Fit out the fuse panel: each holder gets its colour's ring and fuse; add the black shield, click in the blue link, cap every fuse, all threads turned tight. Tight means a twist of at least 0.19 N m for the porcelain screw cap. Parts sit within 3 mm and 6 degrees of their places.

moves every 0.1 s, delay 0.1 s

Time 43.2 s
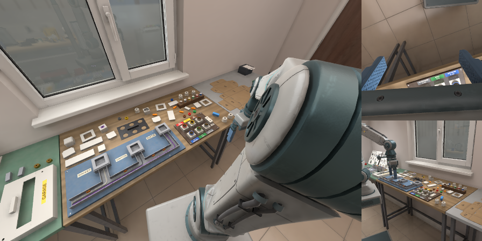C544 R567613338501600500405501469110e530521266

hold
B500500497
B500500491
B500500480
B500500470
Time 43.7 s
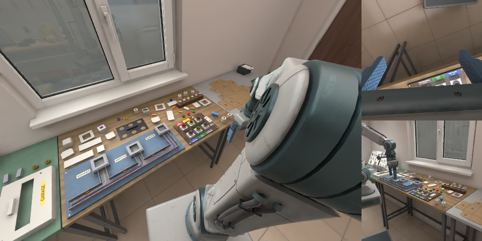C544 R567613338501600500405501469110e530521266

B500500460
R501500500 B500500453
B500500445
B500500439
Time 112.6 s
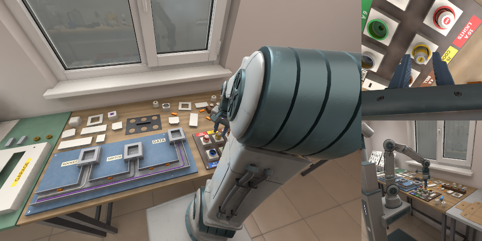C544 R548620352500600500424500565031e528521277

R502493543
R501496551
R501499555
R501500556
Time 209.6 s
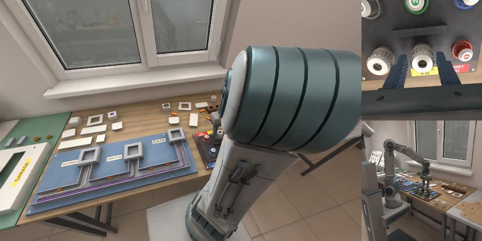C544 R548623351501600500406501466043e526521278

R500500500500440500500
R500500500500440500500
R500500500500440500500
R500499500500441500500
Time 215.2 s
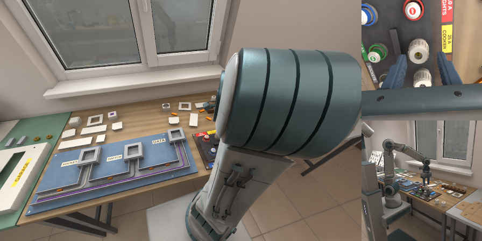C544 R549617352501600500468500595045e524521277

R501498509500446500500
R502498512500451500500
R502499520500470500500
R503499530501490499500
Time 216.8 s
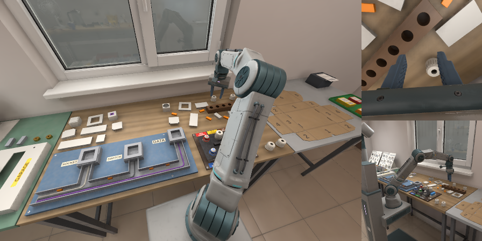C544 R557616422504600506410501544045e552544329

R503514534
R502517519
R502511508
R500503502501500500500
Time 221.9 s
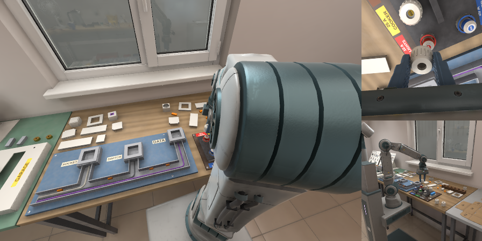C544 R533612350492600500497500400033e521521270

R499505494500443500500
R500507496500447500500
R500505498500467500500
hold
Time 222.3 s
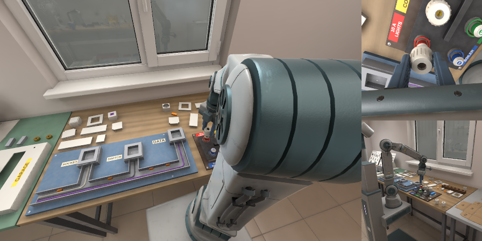C544 R533614347495600494572499431033e523521271

hold
R501499500500500500500
hold
R500500500
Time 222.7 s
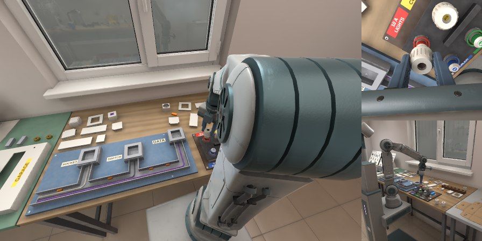C544 R533615347495600493579499438033e524521271

hold
R500501501
R500503501
R500507501
R500510500
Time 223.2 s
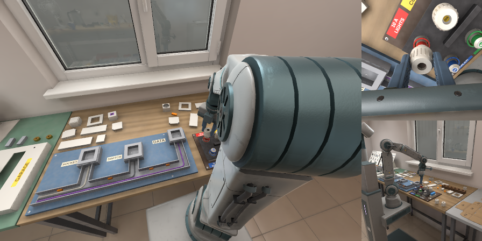C544 R533615347495600493579499438033e524521272

R500511500
R500511500
R500510500
R500508500500504500500
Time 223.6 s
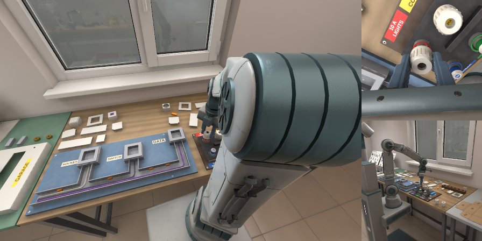C544 R533620347495600493579499438033e525521274

R500504500500524500500
R500502501500547500500
R500502501500558500500
R500502501500560500500e492501492
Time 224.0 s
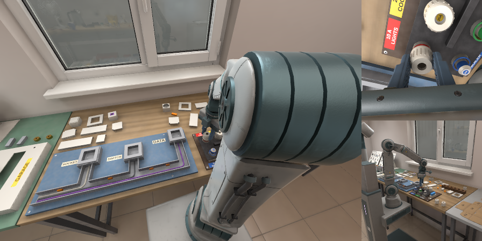C544 R533622347493600495553500415033e525521274

R500502501500560500500
R500502501500560500500
R500502501500560500500
R501502501500560500500
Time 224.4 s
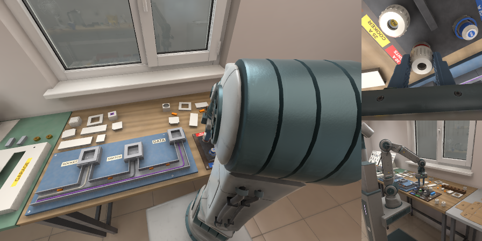C544 R533622347492600503467500405033e521521270

R501502501500561500500
R501502501500561500500
R501502501500560500500e487501498
R501502501500560500500
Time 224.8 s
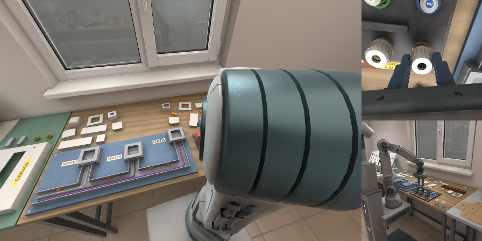C544 R533622347498600508406500467033e518521267

R501502501500560500500
R501502501500560500500
R501502501500561500500
R501502501500561500500e492501509
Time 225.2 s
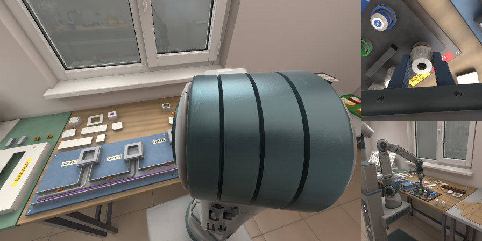C544 R533622347505600507415500552033e513522267

R501502501500560500500
R501502501500560500500
R501502501500560500500e498500513
R501502501500560500500
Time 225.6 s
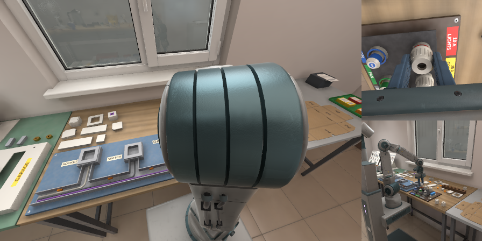C544 R533622347509600501487500599033e510522271

R501502501500560500500
R501502501500560500500e498501512
R501502501500560500500
R501501501500557500500
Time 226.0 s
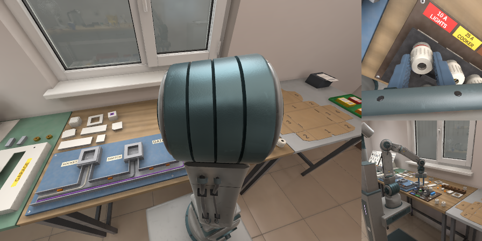C544 R533622347507600494569499572033e509522276

R501501501500536500500
R501501501500513500500
hold
hold
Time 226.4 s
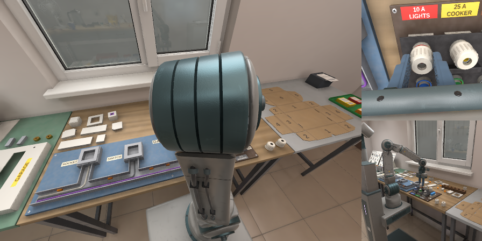C544 R533622347503600491596499527033e507523278

R501501501500501500510
hold
hold
hold
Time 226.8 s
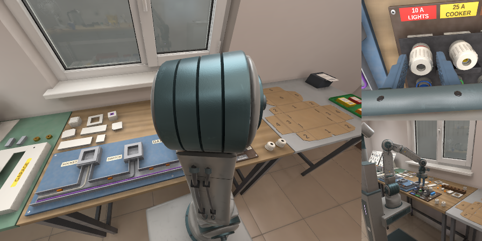C544 R533623347503600491597499526043e508523278

R500500499501486501500
R500499499501462501500
R500499499501446501500e503499490
R500500500501441501500
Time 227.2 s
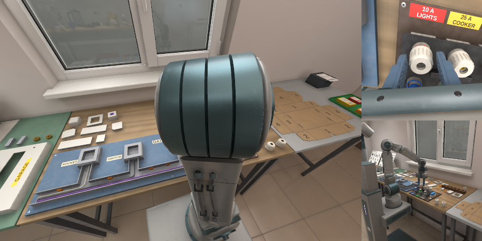C544 R533622347505600494581500559043e509522277

R500500501501441501500
R500500500501441502500
R500500500500441502500
R500500500500440501500
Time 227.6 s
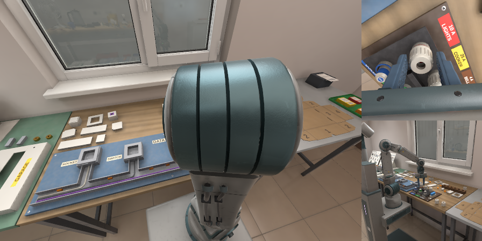C544 R533622347505600500505500600043e511522272

R500500500500440501500
R500500499499440501500
R500500500499441501500e506499500
R500500500499441501500
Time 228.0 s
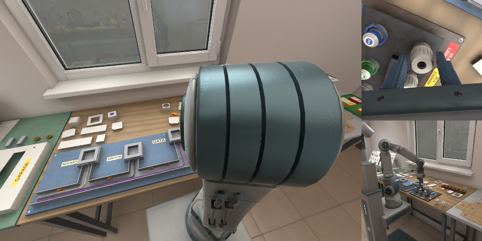C544 R533622347503600502425500566043e515521270

R500500500499440500500
R500500500499440500500
R500500500499440500500
R500500500499440499500
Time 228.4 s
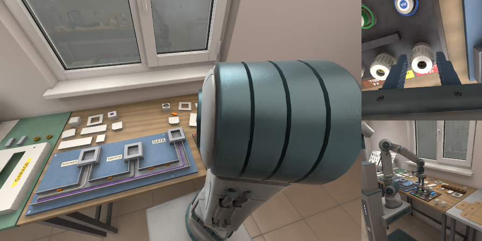C544 R533622347500600502401500483043e518521271

R500500500500441499500
R500500500500441500500
R500500500499440500500
R500500500500440499500e500500501
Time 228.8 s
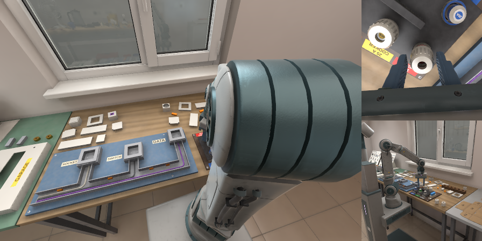C544 R533622347500600500452500412043e520521271

R500500500500441499500
R500499500500441500500
R501500501500440500500
R500500500501440500500
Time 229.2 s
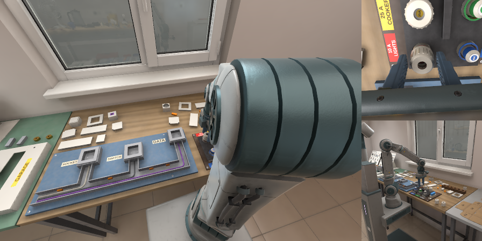C544 R533622347500600500538500408043e521521271

R500500500500454500500
R500500500500478500500
R500500500500494500460
R500500500500500500460
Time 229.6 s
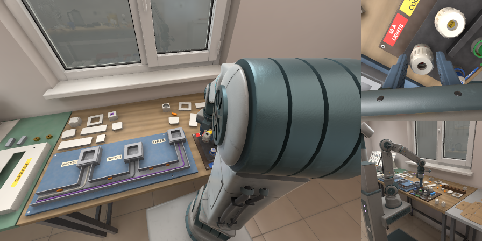C544 R533623347501600500580500440043e522521271

R500500500500500500466
hold
R500500500500514500500
R500500500500538500500
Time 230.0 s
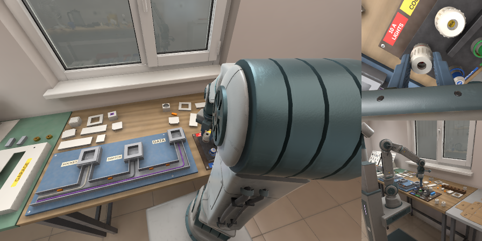C544 R533622347501600500579500438032e522521271

R500500500500554500500
R500500500500559500500
R500500500500559500500e495500501
R500500501500560500500
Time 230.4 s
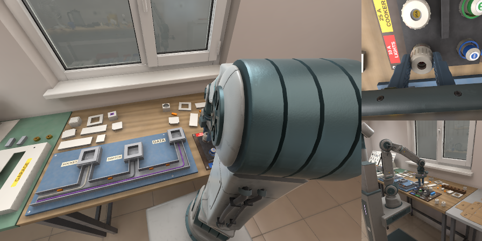C544 R533623347501600500512500401032e522521271

R500500501500560500500
R500500501500559500500
R500500501500559500500
R500501501500560500500
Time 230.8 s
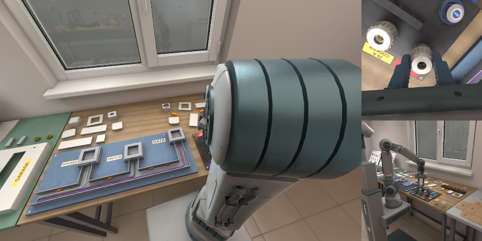C544 R533623347501600500430501428032e520521271

R500501501500560500500e495501502
R500501501500560500500
R500501501500560500500
R501501501500560500500
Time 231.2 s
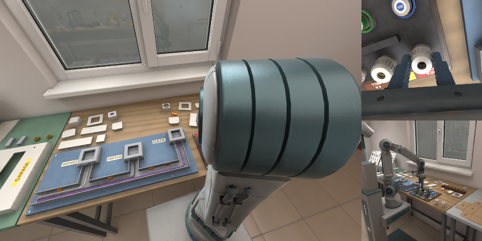C544 R533623347501600500401501510032e518521272

R501500501500559500500
R501500501500559500500e494501502
R501500501500560500500
R501500501500560500500
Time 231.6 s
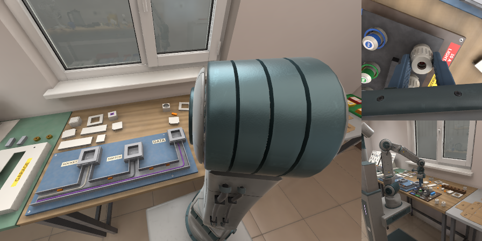C544 R533623347501600500445500584032e517521272

R501500501500560500500
R501500501500560500500e492501503
R501500501500560500500
R501500501500560500500
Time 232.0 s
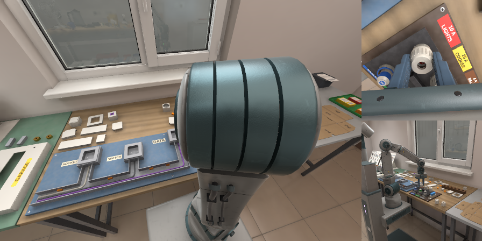C544 R533623347501600500532500595032e514521273

R501500501500559500500e488502503
R501500500500559500500
R501500500500546500500
R501500500500523500500
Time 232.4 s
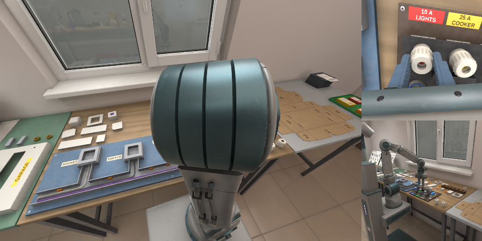C544 R533623347501600500593499537032e509522274

hold
hold
R501500500500500500511
hold
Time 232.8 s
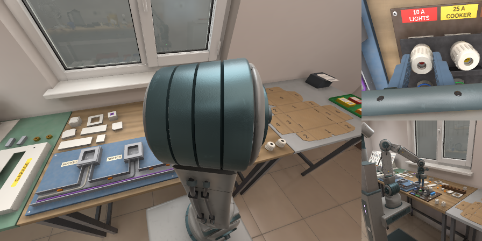C544 R533623347501600500597499526034e507523274

hold
hold
R500500500500495500500
R500500500500475500500
R500500500500453500500
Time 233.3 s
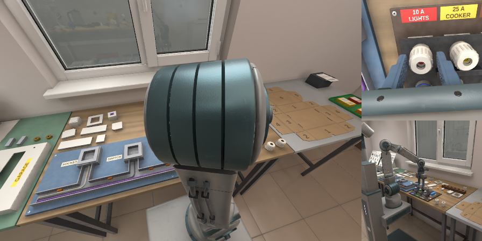C544 R533623347501600500596499528043e507523274

R500500500500442500500
R500500500500440500500
R500500500500441500500
R500500500500441500500
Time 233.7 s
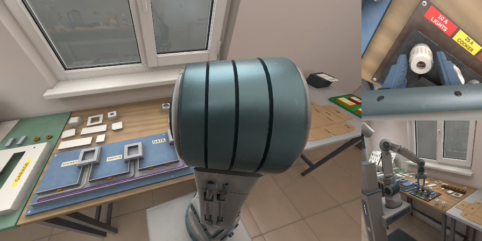C544 R533623347501600500547500588043e513521273

R500500500500440500500e505500500
R500500500500440500500
R500500500500441500500
R500500500499441500500
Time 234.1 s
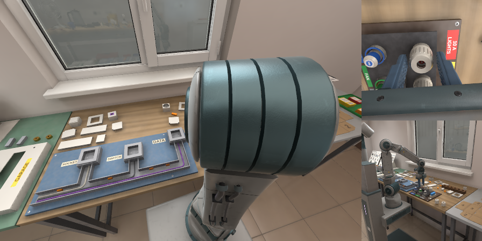C544 R533623347501600500461500592043e516521272

R500500500499440500500
R500500500500440500500
R500500500500441500500
R500500500500441500500
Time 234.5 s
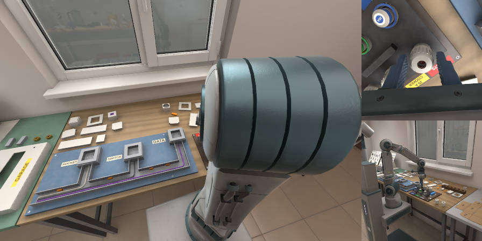C544 R533623347501600500404501527043e519521272

R500500500500440500500
R500500499500440500500
R500500500500440500500e499500499
R500500500500441500500
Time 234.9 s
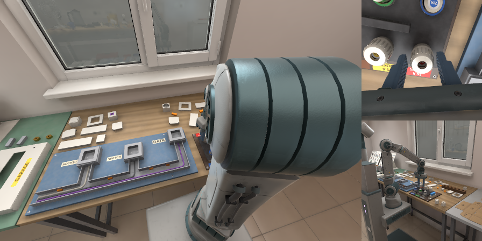C544 R533623347501600500419501442043e521521272

R500499500500441500500
R500499500500440500500
R501500500500440500500
R500500500500440500500
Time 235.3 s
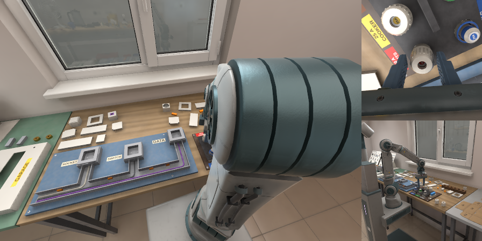C544 R533623347501600500495500400043e521521272

R500500500500441500500
R500500500500445500500
R500500500500465500500
R500500500500487500460
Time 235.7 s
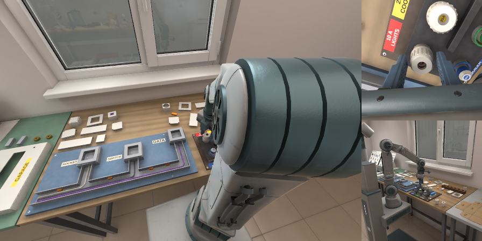C544 R533623347501600500573499431043e522521271

R500500500500498500460
R500500500500500500460
hold
R500500500500505500500
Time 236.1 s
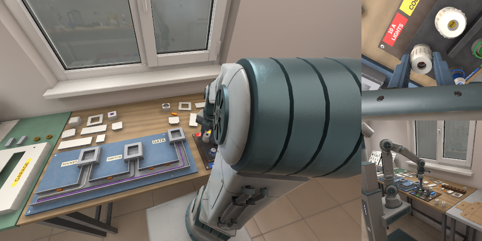C544 R533623347501600500580499440032e523521271

R500500500500525500500
R500501500500547500500
R500501500500558500500
R500501500500560500500e494500501
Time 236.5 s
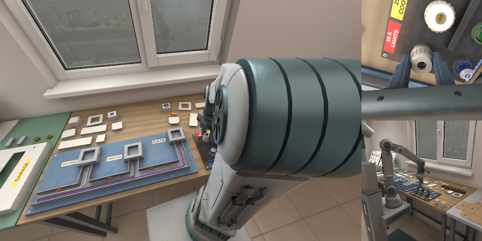C544 R533623347501600500554500416032e522521271

R500501500500560500500
R500501501500560500500
R500501501500559500500
R500501501500559500500
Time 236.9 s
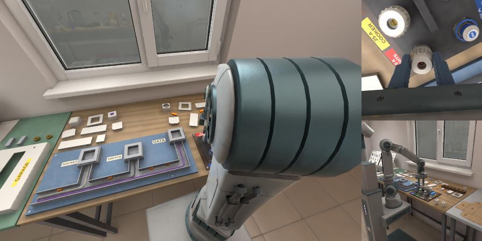C544 R533623347501600500467500405032e521521272

R500501501500560500500
R500501501500560500500
R500501501500560500500
R500501501500560500500e495500502
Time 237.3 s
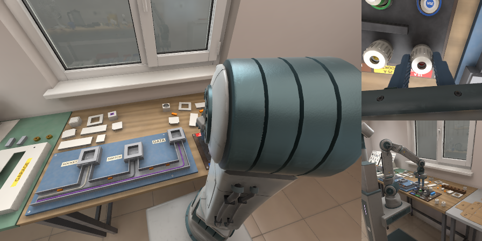C544 R533623347501600500406501466032e520521272

R501501501500560500500
R501501501500559500500
R501501501500559500500
R501501501500560500500
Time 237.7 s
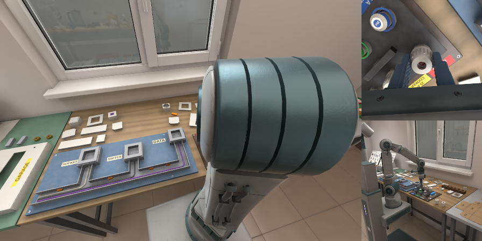C544 R533624347501600500415500552032e518521272

R501501501500560500500e494501502
R501501501500560500500
R501501501500560500500
R501501501500560500500
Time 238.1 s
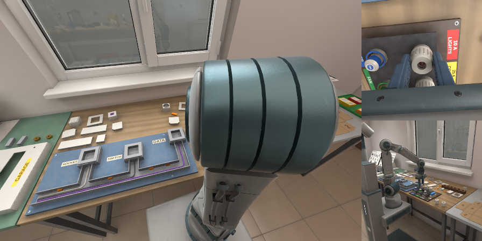C544 R533624347501600500488500599032e516521273

R501501501500559500500e492501503
R501501501500559500500
R501501500500560500500
R501501500500557500500
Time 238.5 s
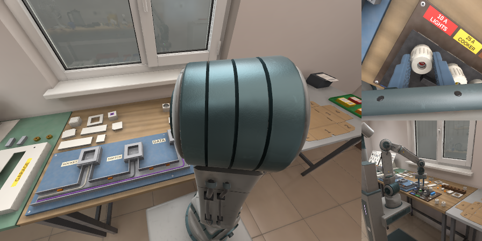C544 R533624347501600500569500572032e512522273

R501501500500537500500
hold
hold
hold
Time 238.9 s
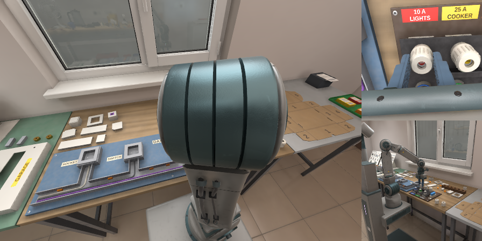C544 R533624347501600500596499528033e510522274

R501500501500501500512
Re496501501
hold
hold
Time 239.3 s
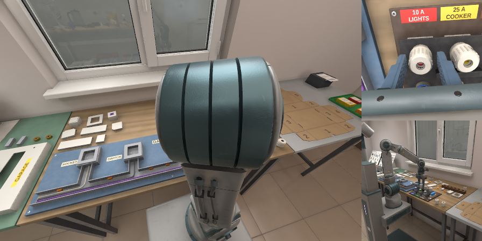C544 R533624347501600500596500527045e509522274

R500496500500489500500
R500490500500468500500
R500487500500453500500
R501487502500447500500
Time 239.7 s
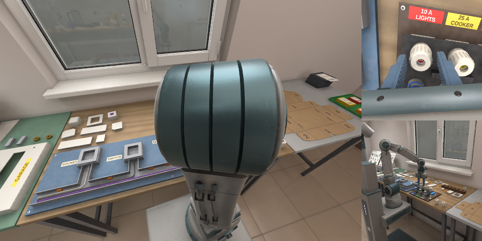C544 R533621347501600500584500555045e509522273

R503490505500445500500
R505493508500445500500
R507496511500445500500
R507497512500445500500
